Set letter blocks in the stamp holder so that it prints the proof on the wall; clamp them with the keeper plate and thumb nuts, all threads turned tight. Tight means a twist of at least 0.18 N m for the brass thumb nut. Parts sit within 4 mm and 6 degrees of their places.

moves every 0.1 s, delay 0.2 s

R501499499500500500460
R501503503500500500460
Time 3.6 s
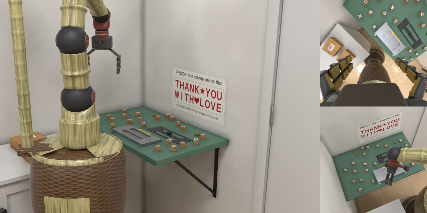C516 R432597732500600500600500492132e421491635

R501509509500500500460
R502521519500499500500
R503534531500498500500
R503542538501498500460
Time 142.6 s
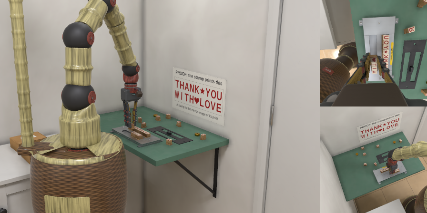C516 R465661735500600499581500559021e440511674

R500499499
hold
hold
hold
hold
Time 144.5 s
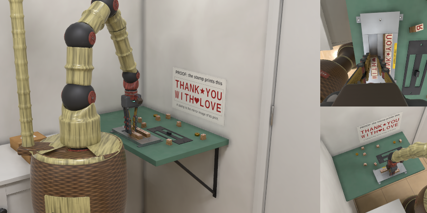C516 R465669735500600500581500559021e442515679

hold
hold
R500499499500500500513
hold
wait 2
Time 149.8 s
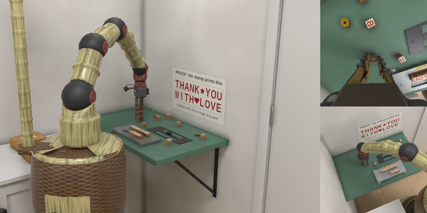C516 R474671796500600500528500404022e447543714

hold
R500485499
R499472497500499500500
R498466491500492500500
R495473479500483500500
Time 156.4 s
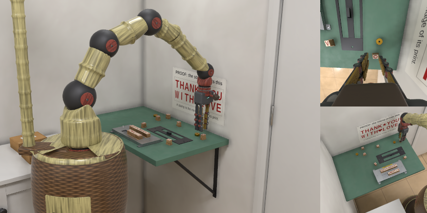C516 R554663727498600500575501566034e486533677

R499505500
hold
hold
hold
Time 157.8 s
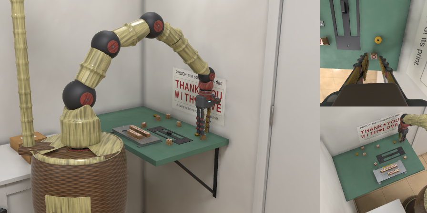C516 R556667728499600500575501566034e488535678

R497510501500501499500
R499509499
R499505498501501500500
R500501499
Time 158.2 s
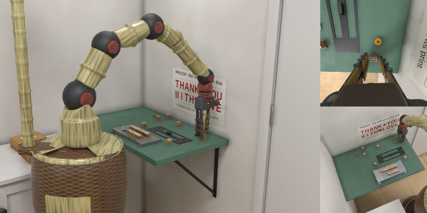C516 R555670729500600499577501564034e488537679

R499499499
hold
hold
hold
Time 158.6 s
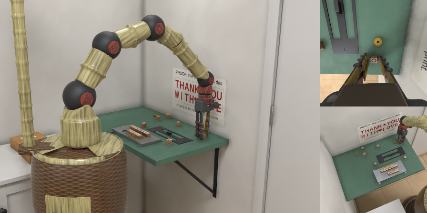C516 R555672728499600500577500563034e489538679

hold
R499497499
hold
R499497499
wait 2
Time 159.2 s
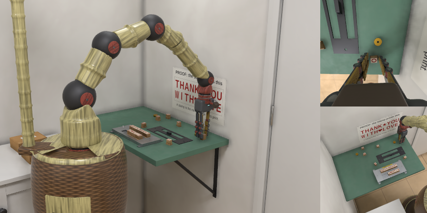C516 R555672728500600500577500563034e489538679

R499498499500500500476
hold
hold
hold
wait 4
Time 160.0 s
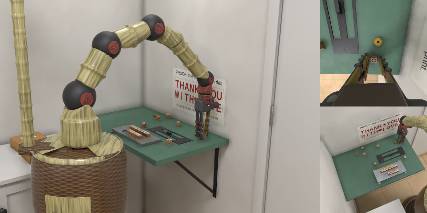C516 R555672728500600500577500563027e489538679

hold
hold
hold
hold
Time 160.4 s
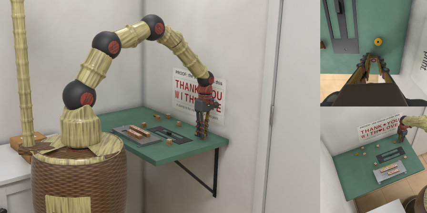C516 R555672728499600500577500563021e489538679

R499484499
R498471499
R490466501
R476474502
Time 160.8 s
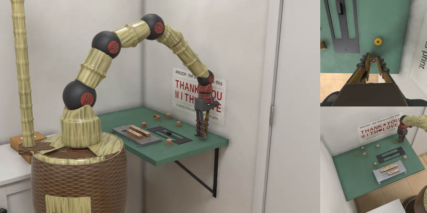C516 R555670728499600500577501563021e489537679

R458482505
R442489507499501500500
R434495508
R433497508500501501500
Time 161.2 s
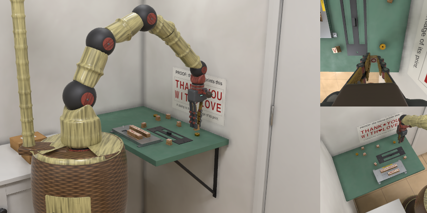C516 R546659730500600500577500563021e481528677

R434498508500501501500
R435498507500502501500
R434498508
R433499508
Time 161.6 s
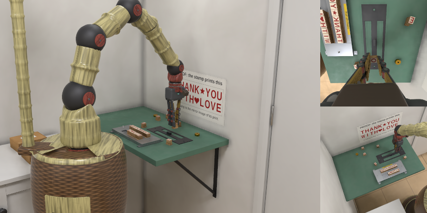C516 R516659734501600500579500562021e466520677

R433498508500501501500
R434498508
R434498508500501501500
R436499508
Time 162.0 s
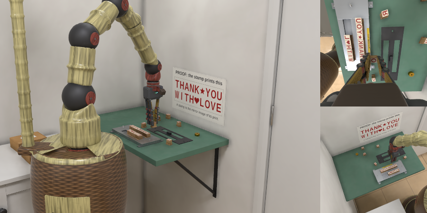C516 R489659738501600499580499560021e452514677

R444499507501501501500
R456500505
R472502503500501502500
R484504501
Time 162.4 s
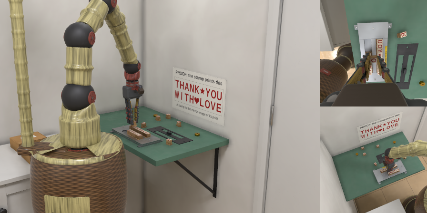C516 R465659742501600500580499559021e440512677

R494505501
R499504500
R501502499
R500500499
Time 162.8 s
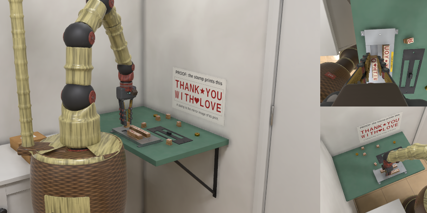C516 R459661743500600499581501559021e437512678

R500499499
hold
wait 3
R501499499
hold
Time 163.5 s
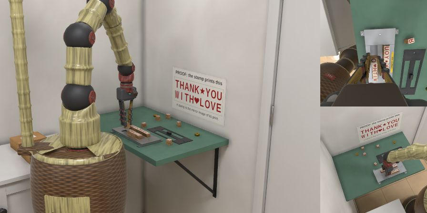C516 R459662743500600499581501559021e437513679

hold
hold
R500505499
R500511499
R501514498
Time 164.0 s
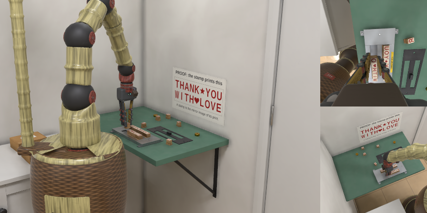C516 R459662743500600499581501559021e438513679

R502512497
R502509497
R501507498
R500504499
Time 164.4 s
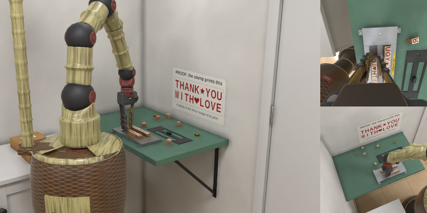C516 R459668742500600499581501559021e439516682

R500502499
R500500499
hold
R500499499
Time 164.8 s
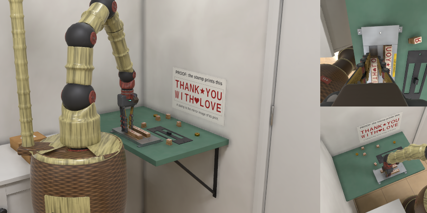C516 R460670742500600499581501559021e439517683

hold
R500499499500500500513
hold
hold
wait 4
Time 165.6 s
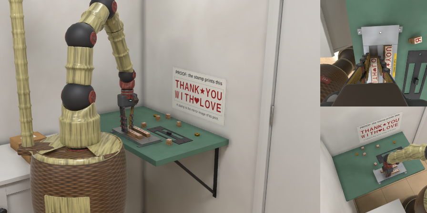C516 R460670742500600499581501559024e440517683

hold
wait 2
R500489499
R501480499500501500500
R508477495501506500500
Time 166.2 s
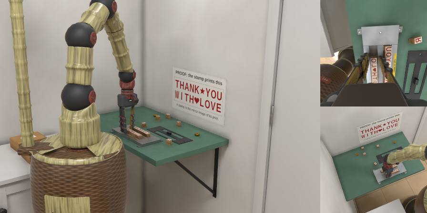C516 R460670742500600499581501559034e440517683

R516482488500513500500
R531489480500524500500
R543493474500533500500
R549497470500538500500
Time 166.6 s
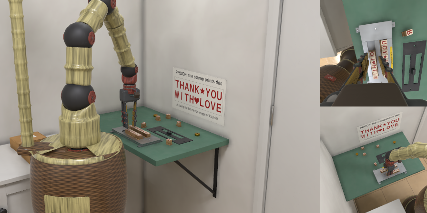C516 R464662739500600500588500548034e440513678

R550498469499539500500
R550499469499539499500
R549499469499538499500
R548499469499538499500
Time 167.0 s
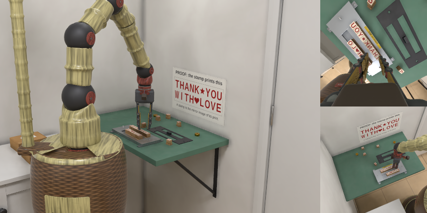C516 R484661727499600500600501497034e448511672

R547499470499538499500
R541500474499533499500
R532501479499526499500
R521504486499517499500
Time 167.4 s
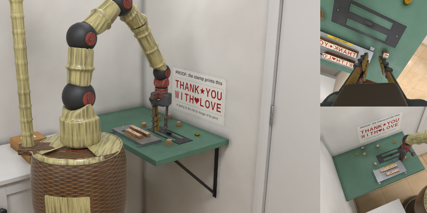C516 R503661715499600501584501447034e457512667

R511508492499510499500
R504509496
R500507499500501499500
R499504499
